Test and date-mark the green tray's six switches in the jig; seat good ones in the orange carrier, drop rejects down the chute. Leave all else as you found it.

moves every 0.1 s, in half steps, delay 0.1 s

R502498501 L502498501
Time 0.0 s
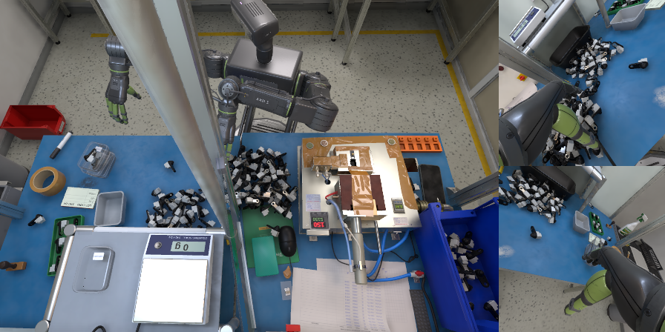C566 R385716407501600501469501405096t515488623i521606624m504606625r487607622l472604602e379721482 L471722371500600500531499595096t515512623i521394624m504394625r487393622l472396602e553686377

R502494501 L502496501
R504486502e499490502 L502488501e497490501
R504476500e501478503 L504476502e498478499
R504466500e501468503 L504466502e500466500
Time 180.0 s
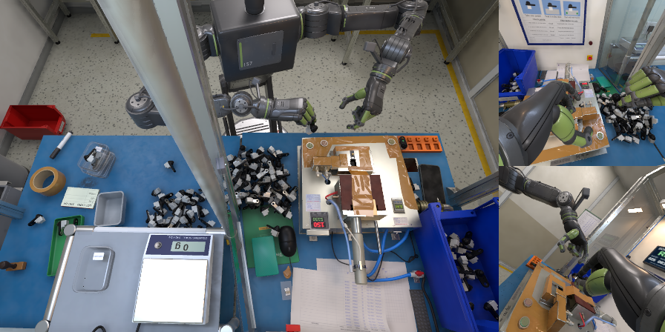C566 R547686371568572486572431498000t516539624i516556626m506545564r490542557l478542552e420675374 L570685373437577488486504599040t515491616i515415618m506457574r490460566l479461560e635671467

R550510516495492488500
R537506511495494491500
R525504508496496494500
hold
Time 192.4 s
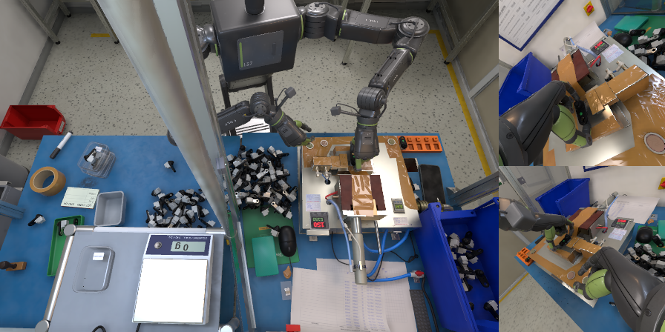C566 R550717378568566534532515407005t515532624i516562626m507543574r490540566l479539559e438711377 L585723355502600499499501600036t514488613i515418614m506455564r490458558l479459552e629670443

Lt499503502
Lt499504502
Lt500505502
L501504503t501506503
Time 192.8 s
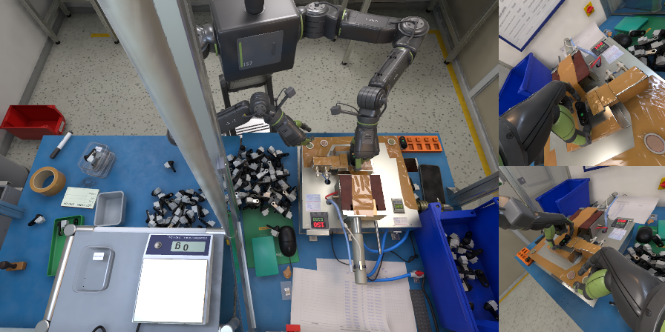C566 R549716378568565534532515407005t515532624i516562626m507543574r490540566l479539559e438711377 L585722355502600499499501600037t514488616i515417617m506455564r490458558l479459552e629670442

L501500503
L500496504497500501500
L501488507
L505474509t501504500
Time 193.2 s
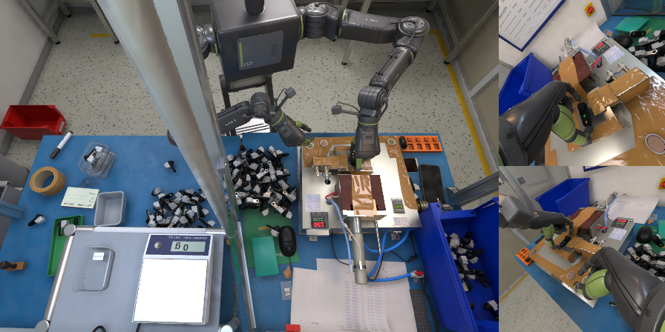C566 R550717378568565534532515407005t515532624i516562626m507543574r490540566l479539559e438711377 L585721355502600499499501600040t514492619i515417617m506455564r490458558l479459552e629669443

R498500504498500504500 L521472521496500500500t501500499i500499501m500501503r500500502l500500502
R499506502497498510500 L545492540491500500500t500498498i500498501m500501506r500502503l500501502
R499512502498496519500 L565514554491502500500m500501507r500501506l500502505e525518586
R502518501497496525500 L575520561491502500500i500499500m500500506e522520597
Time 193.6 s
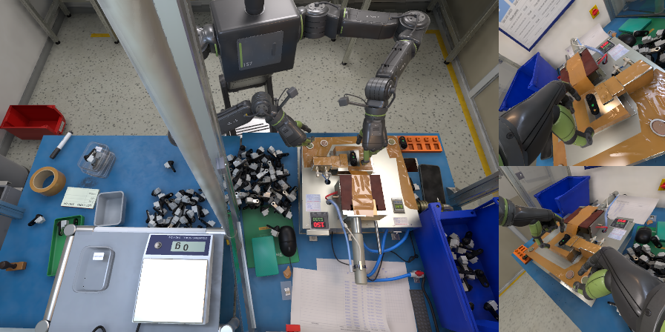C566 R550718378564569534533516407005t515532624i516562626m507543574r490540566l479539559e439710376 L593719361502600495499505600041t515492618i515416618m506457568r490459560l478460554e632670451

R503518499496496527500 L576520564488500501500t500499499m500500504r500500504l501501504
R502516501495496524500 L576522564488500501500m500500503
R499514502496496518500 L572522562491502500500r500500502l501500502
R499510502498498513500 L570518558491502500500l500500501
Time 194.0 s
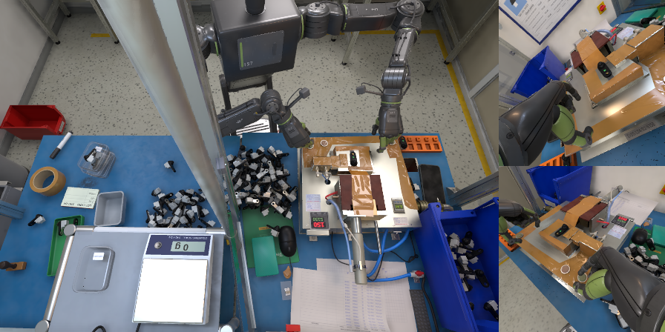C566 R550722378549581533532519407005t515532624i516562626m507543574r490540566l479539559e445705373 L610724374501599487500513599040t515491616i515415618m506457574r490460565l479461558e635676474

R497504501498498508500 L563516553491500500500
L552512543494500499500r500500501
L542510534496500500500
L528506525
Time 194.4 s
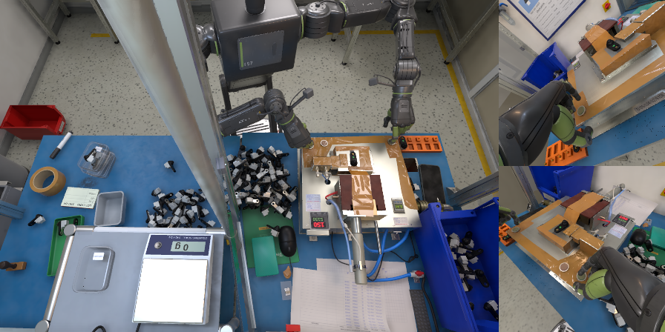C566 R550724378544583533533520408005t515532624i516562626m507543574r490540566l479539559e447703373 L624728384500598481501519598040t515491616i515415618m506457574r490460566l478461559e634679491

L514504516497500501500
hold
L499498502
R497498501
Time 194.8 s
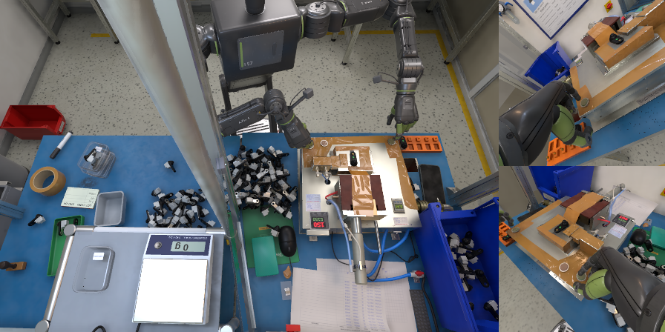C566 R550724377544583533533520408005t515532624i516562626m507543574r490540566l479539559e447703373 L627729386500598480501520598040t515491616i515415618m506457574r490460566l478461559e632680495

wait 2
R497512501 L496512503
R497526501 L497524501
R499526502 L497524501
R499520502 L497518501
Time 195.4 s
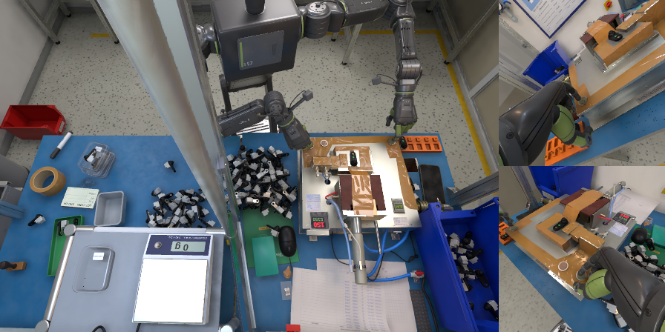C566 R550727377544583533533520408005t515532624i516562626m507543574r490540566l479539559e447705373 L627732386500598480501520598040t515491616i515415618m506457574r490460566l478461559e632680495

L496512503
R496506503 L496508503503502499500
hold
Ri499502500
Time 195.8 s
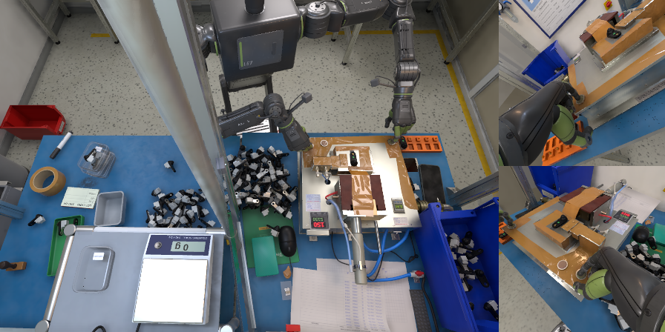C566 R550729377545583533533519407005t515532624i516560626m507543574r490540566l479539559e446706374 L627733386500598478501522598040t515491616i515414617m506457574r490460566l478461559e633680495

hold
hold
hold
hold
Ri498503500 Li501500502
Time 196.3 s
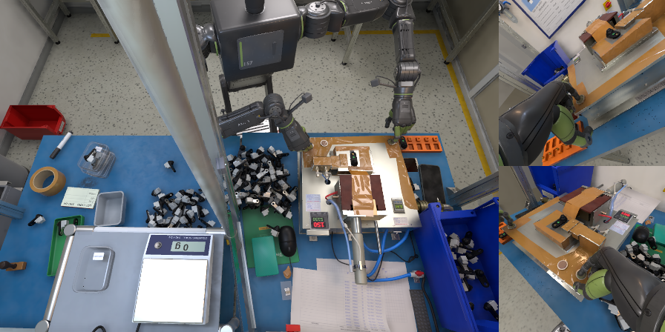C566 R550729377545583533533519407005t515532624i516560625m507543574r490540566l479539559e446706374 L627733386500598478501522598040t515491616i515415617m506457574r490460566l478461559e633680495

hold
hold
Ri498503501
hold
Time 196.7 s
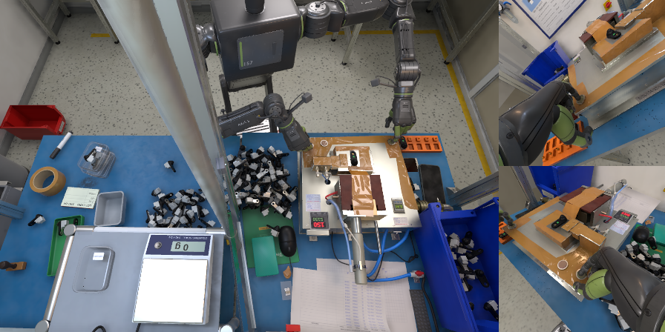C566 R550729377545583533533519407005t515532624i515561625m507543574r490540566l479539559e446706374 L627733386500598478501522598040t515491616i515415618m506457574r490460566l478461559e632680495

Ri498503501
hold
Ri498504501 L497508501504500500500
Li500501501
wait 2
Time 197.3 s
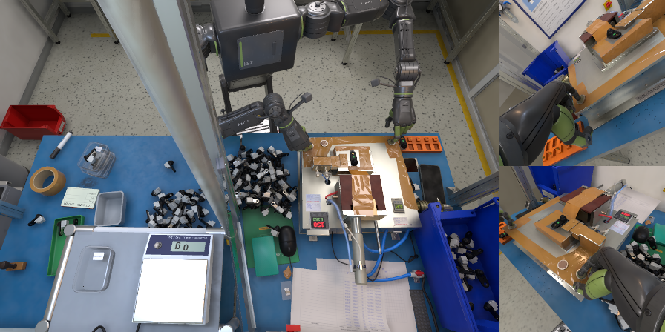C566 R550729378545583533533519407005t515532624i515561625m507543574r490540566l479539559e446706374 L627733386500598478501522598040t515491616i515415618m506457574r490460566l478461559e632680495

Ri498504501
hold
Li501500501
hold
R497496501 L490498497
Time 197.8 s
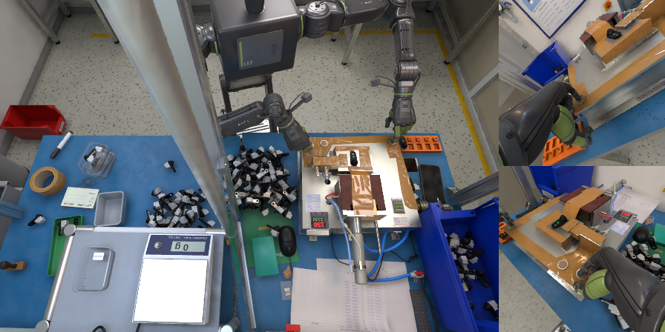C566 R550729378545583533533519407005t515532624i515561625m507543574r490540566l479539559e446706374 L627733386500598478501522598040t515491616i515415618m506457574r490460566l478461559e633680495

R497478501i498505501 L479480488507500499500
R496458498e507470490 L466456474509500500500
R493442497i499500500 L454432467509500500500i500501499
R488438497i500497499 L442428459509500500500i499500499
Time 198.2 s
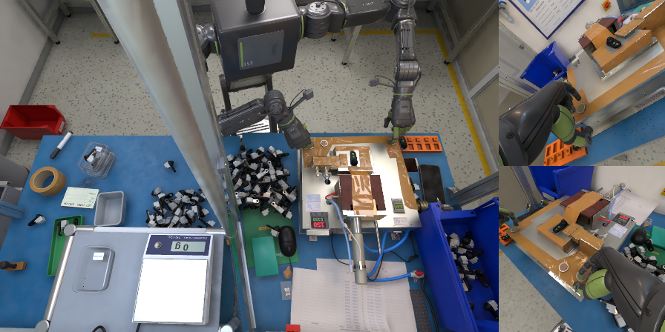C566 R550723377544583533532520407007t515532624i515565626m507543574r490540566l479539559e447703373 L622727382500598483501517598040t515491616i516415619m506457574r490460566l478461559e633679491

R487442498 L431442451511500501500
R490454497 L422460442512500499500e506472401
R493468497i500499500 L418476436513500500500e499464393
R494480499 L416486435513500500500
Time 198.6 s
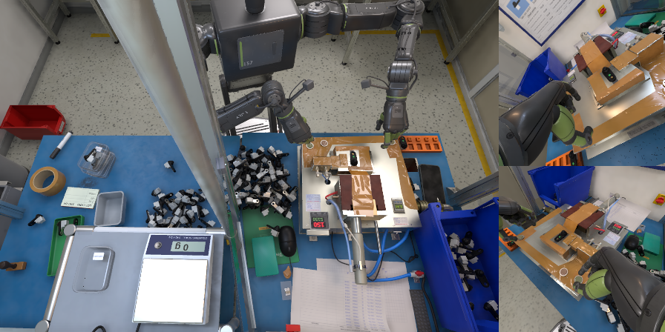C566 R548711376544583533532520407006t515532624i515562625m507543574r490540566l479539559e447696371 L605716369500600492501508600040t515491616i515415618m506457574r490460566l478461559e635673468

L415488437513500500500
R496494503500500500500 L423492443512500499500
L434504452509500500500
L454516467506500501500
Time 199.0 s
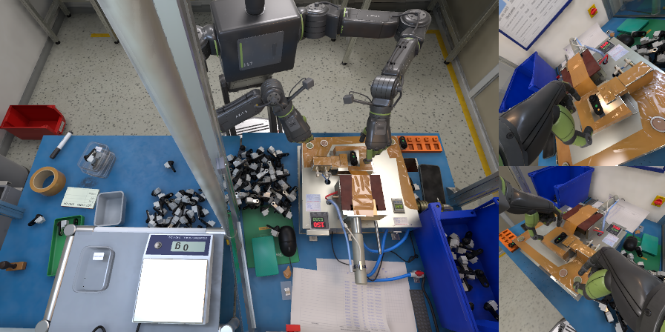C566 R547710376544583533532520408006t515532625i515562626m507543574r490540566l479539559e448695371 L590715358501600501501499600040t515491616i515415618m506457574r490460566l478461559e631668450

L478528485
L494532499
L498526504
L496516503
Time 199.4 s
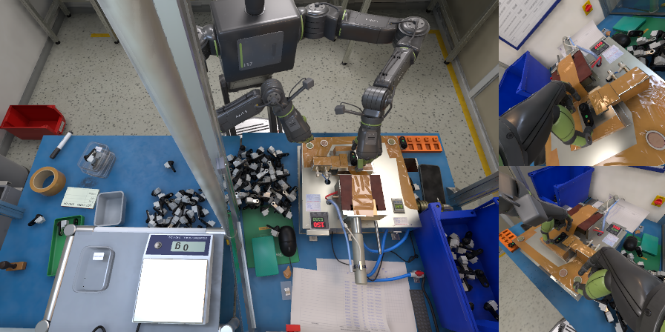C566 R548710376544583533532520408006t515532625i515562626m507543574r490540566l479539559e448695370 L586721355500600503501497600040t515491616i515415618m506457574r490460566l478461559e628669442

hold
hold
hold
Li501498501
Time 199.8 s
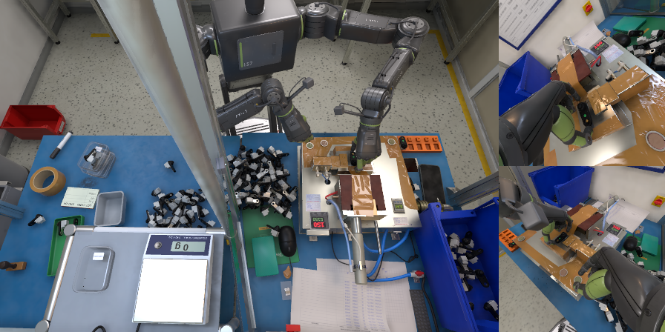C566 R548710376544583533532520408006t515532625i515562626m507543574r490540566l479539559e448695371 L586722355500600502501498600040t515491616i514416617m506457574r490460566l478461559e629670442

R494488499500498500500 L498506504t500495493i501504493
R485466499497494501500 L498508504
R467458495493488501500 Lt501496493i501504493
R446468492488478501500 L497500501t500501501i501504496
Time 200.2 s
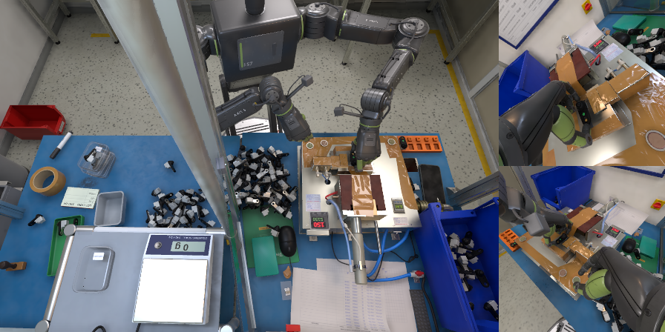C566 R546706375542584534535519408006t515532625i515562626m507543574r490540566l479539559e447694370 L586723355500600503501497600033t515487610i515421611m506457574r490460566l478461559e629670442

R430482488488470503500 L497502501i501504498
R423488485486466502500 Li501504499
R423490485486466502500 L496502503t501497499i500499500
R426492488485468504500e427496518 Lt501493498i500502499m500500498r500500498l501500499
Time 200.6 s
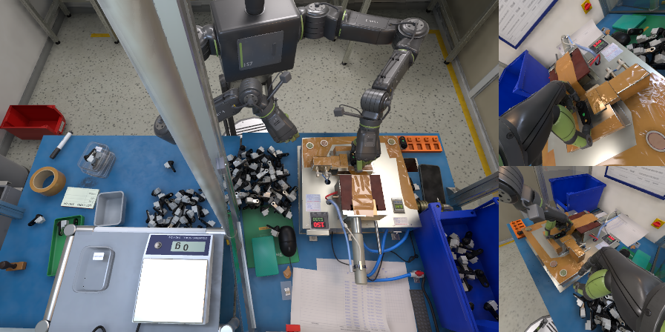C566 R528702372532588534557510419006t515532625i515562626m507543574r490540566l479539559e429692373 L586723355500600503501497600033t514489611i516423608m506457574r490460566l478461559e629670442

R426492488485468504500 L498500504i500502500m500500497r500500497l501499498
R425490486485466504500 L499492502t501494498i500504499m500500497l501500497
R423492485486466502500 L499484502m500500497r500500497
R424492487488466503500 L497480501m500500497r500500497l500500498
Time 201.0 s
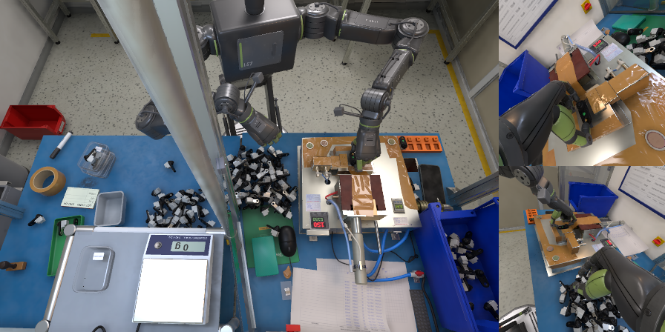C566 R514701369524592531574504432006t515532625i515562626m507543574r490540566l479539559e418692376 L586723355500600503501497600030t515485610i516423608m506457571r490460563l479461557e629670442

R424492487487466505500 L497478501t501495498i501505498m500500497l500499498e498486499
R424492487485466504500 L499476502t501494498m500500497r500499498
R426492488485468504500 L499474502t501493498i501505499m500500497r500499498l500499498
R424490487485468504500 L499470502t500493498i501506499r500499497l500499498
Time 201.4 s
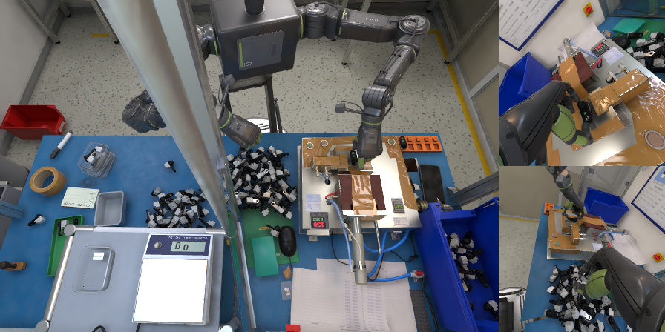C566 R497700366515596526588499453006t515532625i515562626m507543574r490540566l479539559e406692383 L586718355500600503501497600029t516484608i516424607m506457567r490459561l479460555e628668443

R426490488485466504500 L499472502i501507498m500499498l500499498
R426492488485466504500 L499482502m500499498r500499497l500499498
R426492488487466505500 Lm500499498l500499498
R424492487487466505500
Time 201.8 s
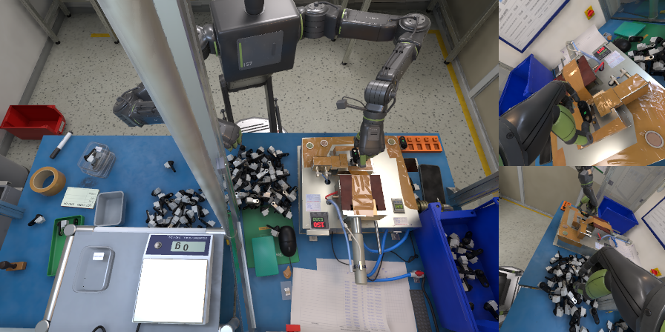C566 R480698363507598517597497476006t515532625i515562626m507543574r490540566l479539559e398691389 L586714355500600503501497600029t516484608i516424608m506456565r490458557l478459552e628666443

R426492488485466504500 Lm500499498r499499499
R429492490486468502500
R435492491488472503500
R446494492489476504500
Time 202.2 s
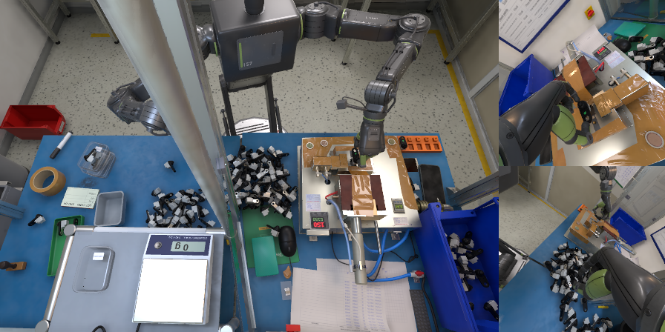C566 R462697359502600507600498503006t515532625i515562626m507543574r490540566l479539559e392690395 L586714355500600503501497600029t516484608i516424608m506455562r489457556l478458551e628666443

R459494493492480503500
R470496497495486502500
R484496501496492503500
R495498502
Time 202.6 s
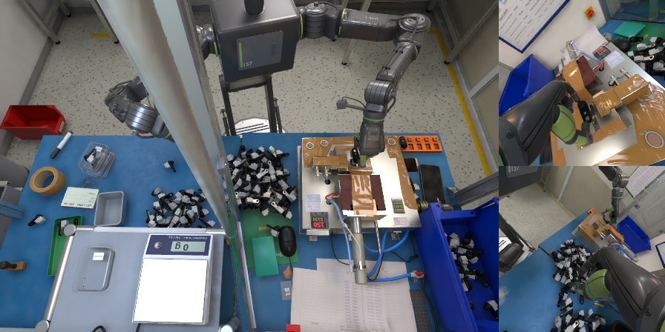C566 R455696358500600503599499514006t515532625i515562626m507543574r490540566l479539559e391689396 L586714355500600503501497600029t516484608i516424608m506455562r489457556l478458551e628666443

hold
R501498503
hold
hold
hold
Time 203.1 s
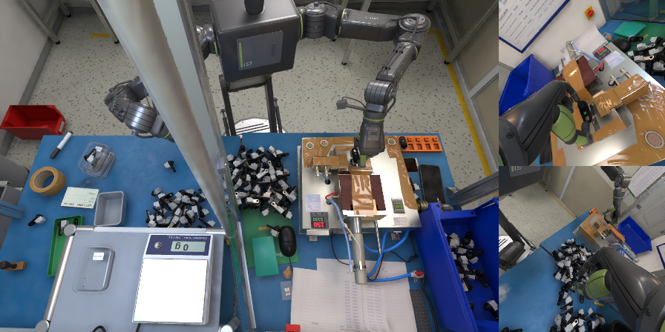C566 R455696358500600503599500515006t515532625i515562626m507543574r490540566l479539559e391689396 L586714355500600503501497600029t516484608i516424608m506455562r489457556l478458551e628666442

R503498504 L503498504
hold
hold
hold
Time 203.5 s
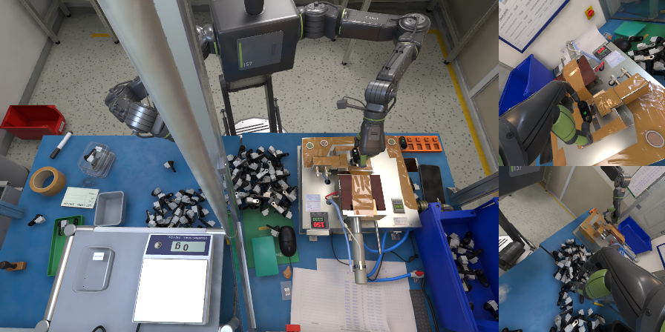C566 R455696358500600503599500515006t515532625i515562626m507543574r490540566l479539559e391689396 L586714355500600503501497600029t516484608i516424608m506455562r489457556l478458551e628667443

L503504508490506502500
L503510512481512506500
L505512513483510507500
L505508509488506505500
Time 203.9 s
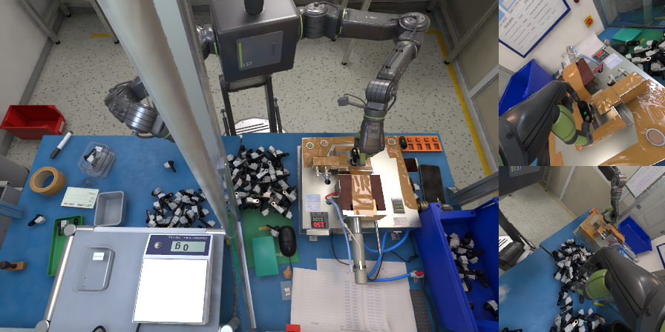C566 R455696358500600503599500515006t515532625i515562626m507543574r490540566l479539559e391689396 L586716356497600495506505600029t516484608i516424608m506455562r489457556l478458551e630669447

R501498503 L502508505495504502500
L499508502
L499508497
L500506496
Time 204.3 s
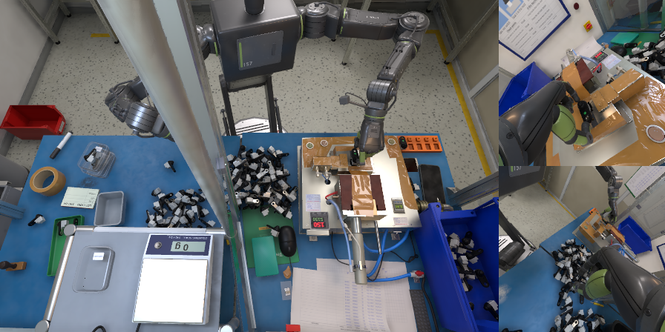C566 R456696358500600503599500515006t515532625i515562626m507543574r490540566l479539559e391689396 L587718356496600491508509599030t516484608i516424607m506455562r489457556l478458551e632671450

L500510500
L501510503t501494498i501504500
L501514503t501499499i500502502m500502512r501502510l501503508
Lt501500500i500503502
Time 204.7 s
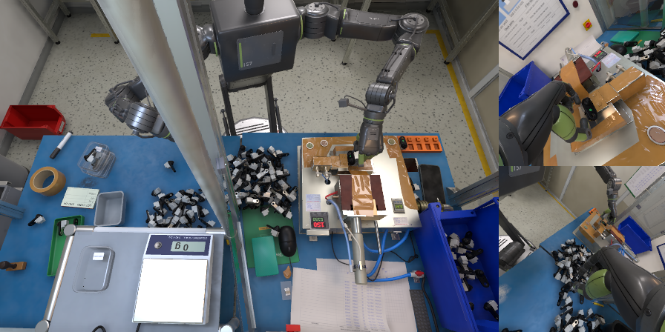C566 R456696358500600503599500515006t515532625i515562626m507543574r490540566l479539559e391689396 L587720356496600492508509599017t516475606i518432606m506455563r489457556l478458551e631672450

Lt501499501i500503502
L499498502500500500500t500497501i500503502l500500503
Lt500496500i500504501
Lt500495500i500504501
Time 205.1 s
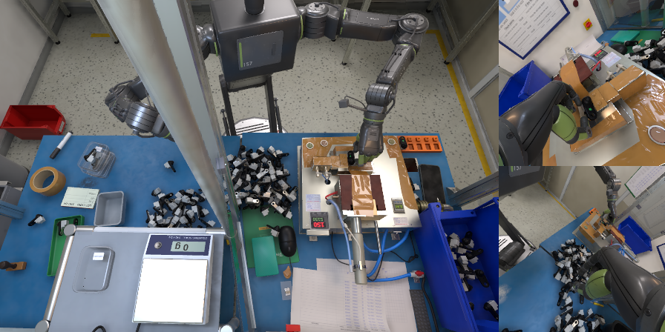C566 R456696358500600503599500515006t515532625i515562626m507543574r490540566l479539559e391689396 L587721355495600491508509599012t517473607i518436608m506457574r490459566l479461560e631672450

Li500505500
Lt500496500i500505500
Lt500499500i500501500
L498492504t499513500i498480499
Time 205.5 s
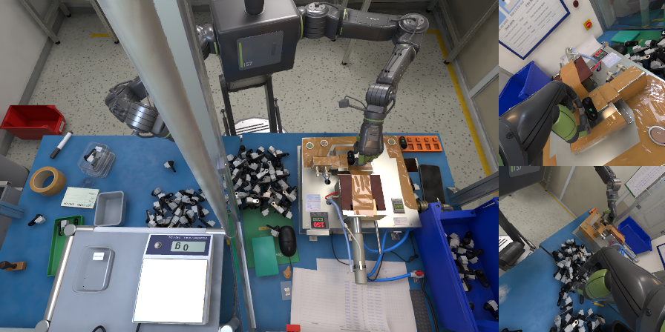C566 R456696358500600503599500515006t515532625i515562626m507543574r490540566l479539559e391689396 L587721355496600491508509599005t517469607i518441608m506457574r490459566l479461560e631672450

L498484504t498521509i497469508
L497478501500500496500t497518509i497471508
L493478501500500491500t499511506i499489507
L488482501500498487500t498505503i500501503
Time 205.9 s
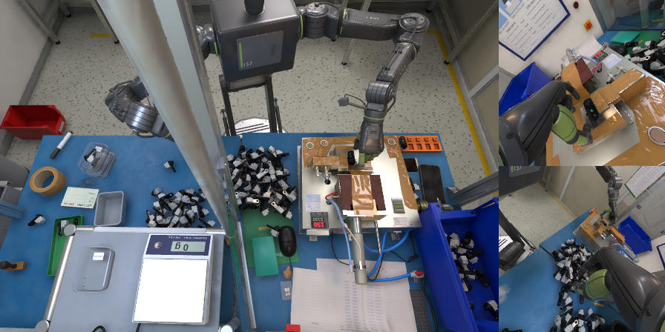C566 R456696358500600503599500515006t515532625i515562626m507543574r490540566l479539559e391689396 L587718356498600491508509599039t515488615i515410616m506457574r490459566l479461560e631671449

L488488501500498482500i500505501
L488492501500498482500t500501501
L486492502500498482500
L486494502501498480500
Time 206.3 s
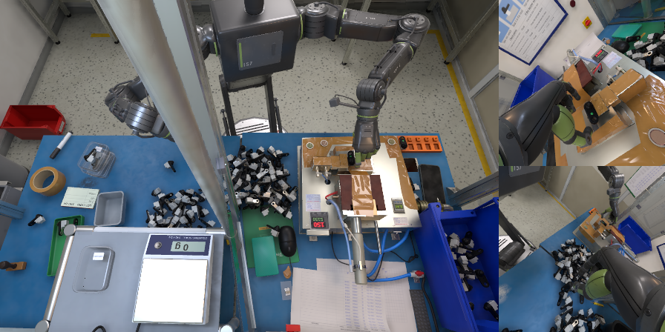C566 R455696358500600503599500514006t515532625i515562626m507543574r490540566l479539559e391689396 L584716355510599491508508599041t514491617i515414617m506457574r490459566l479461560e630669445

L488494503501498480500
L488494503500498482500
L488494503500498482500
L488494503500498482500
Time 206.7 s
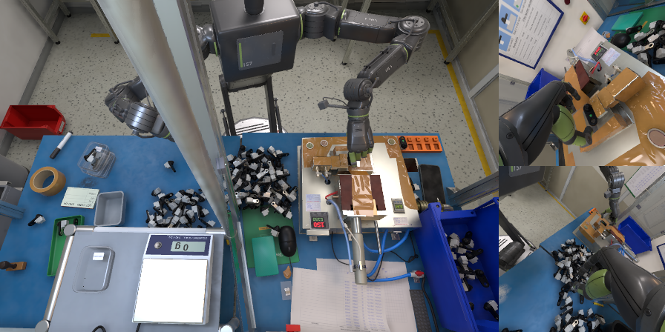C566 R455696358500600503599500515006t515532625i515562626m507543574r490540566l479539559e391689396 L582714355525597492508507599041t515491616i515415617m506457574r490459566l479461560e627667440

L488494503500500482500
L488494503501500480500
L488494501501498480500e479480470
L490494502501498485500
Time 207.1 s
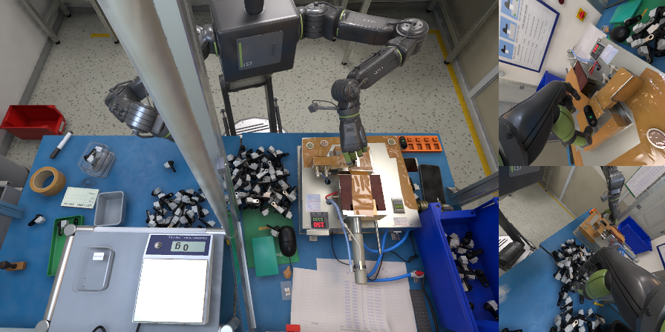C566 R455696358500600503599500515006t515532625i515562626m507543574r490540566l479539559e391689396 L580713356538592492508506600041t515491616i515415617m506457574r490459566l479461560e623664434

L492496503501498489500
L496498503499500493500
hold
hold
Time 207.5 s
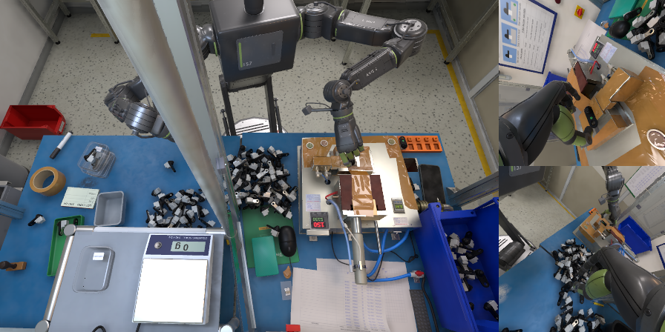C566 R455696358500600503599500515006t515532625i515562626m507543574r490540566l479539559e391689396 L579713355545589492508505600041t515491616i515415617m506457574r490459566l479461560e620662430

hold
hold
L499498502
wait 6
L513514502503496499500
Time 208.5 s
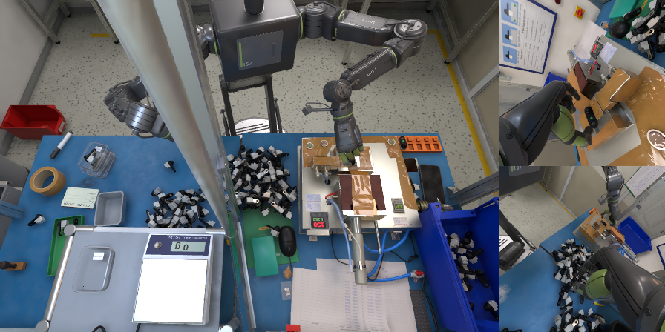C566 R455696358500600503599500515006t515532625i515562626m507543574r490540566l479539559e391689396 L579713355545589492508505600041t515491616i515415617m506457574r490459566l479461560e620662430

L522528500504492500500
L522532500504492502500
L517528502502494501500
L514522503
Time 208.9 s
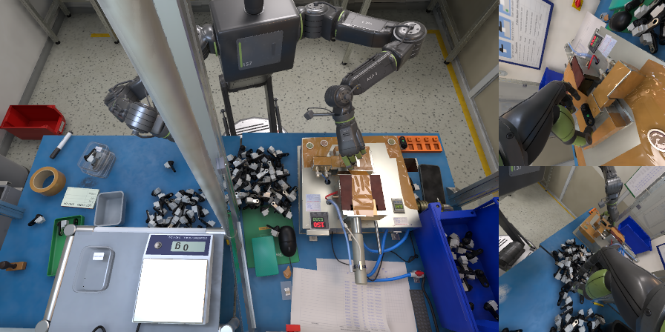C566 R455696358500600503599500515006t515532625i515562626m507543574r490540566l479539559e391689396 L582719355545589496503503600041t515491616i515415617m506457574r490459566l479461560e621665430

L512518503
hold
L504504502
hold
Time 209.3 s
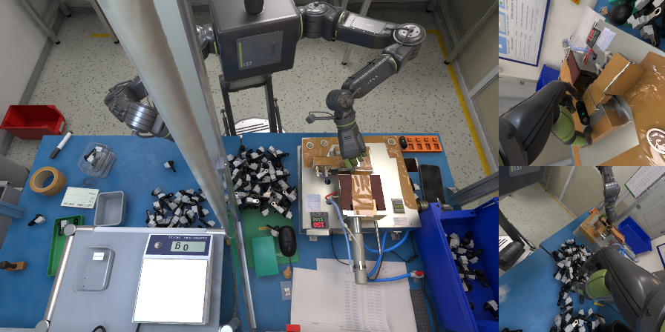C566 R455696358500600503599500515006t515532625i515562626m507543574r490540566l479539559e391689396 L584721355545589497502503600040t515491616i515415617m506457574r490459566l479461560e621666430

hold
Lt501498497i501505493
Lt501495493
Lt501495493i500505493
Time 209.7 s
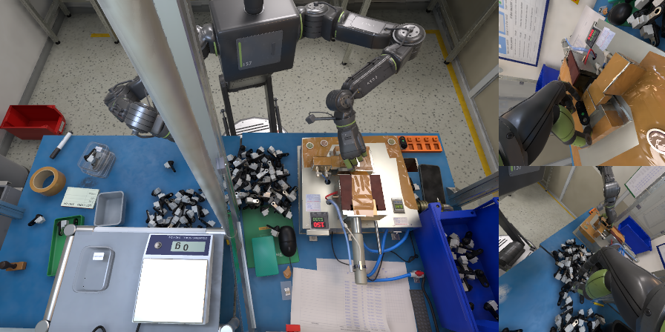C566 R455696358500600503599500515006t515532625i515562626m507543574r490540566l479539559e391689396 L584722355545589497502502600038t514490615i515418614m506457574r490459566l479461560e621666430

Lt501495494i500505496
Lt500500501i500501500
Lt500498502i501504500m500500498r500500498l500500498
L501496503t499497502m500500497r500500497l501500497
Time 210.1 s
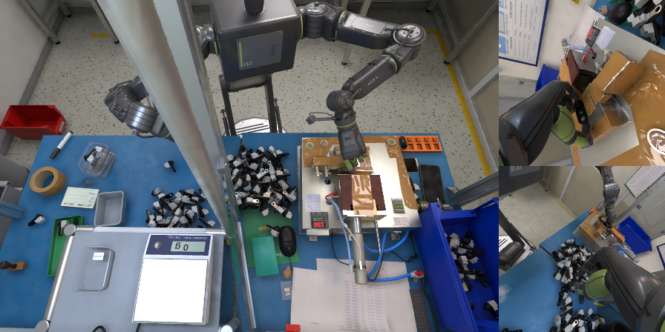C566 R455696358500600503599500515006t515532625i515562626m507543574r490540566l479539559e391689396 L584722355545589497502502600034t515487610i515420610m506457574r490459566l479461560e621666430

Lt500495500i501505499m500500497
Li500504499m500500497r500500497l501499497
Lm500500497r499500497
Lt500495499m500500497l500500498
Lm500500497r500500497l500500498
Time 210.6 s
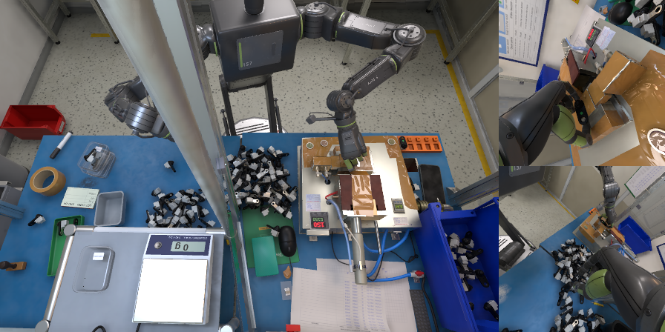C566 R455696358500600503599500515006t515532625i515562626m507543574r490540566l479539559e391689396 L584722355545589497502503600033t515487611i516421610m506456569r490459562l479460555e622666430

L501492503
L501486503m500500497r500499497l500499498
L501484503
L501484503
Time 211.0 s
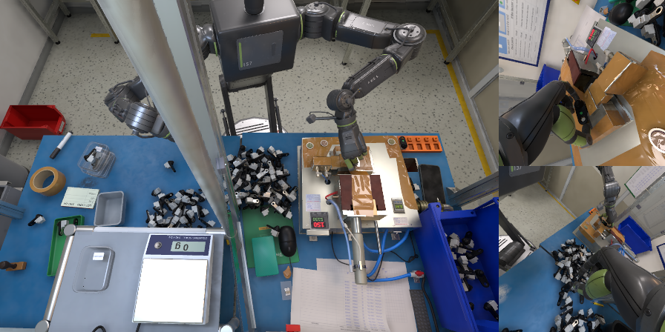C566 R455696358500600503599500515006t515532625i515562626m507543574r490540566l479539559e391689396 L584720355545589497502503600033t515487611i515421610m506456566r490459559l479460553e622665431

L499480502
L499478502
L501478503e497488501
L501480503e500486504
